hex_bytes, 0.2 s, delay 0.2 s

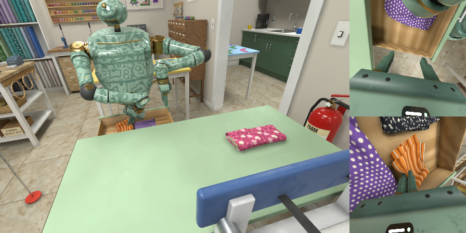R -324 600 937, -55 84 1, -82 -53 -20, 4. L -85 464 966, 0 100 -1, -25 1 97, 70. Base. Camera 1338, -3 51 86, 100 5 0

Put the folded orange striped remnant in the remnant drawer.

80A7AF84878E80C819F248008008008008008005DB800800800
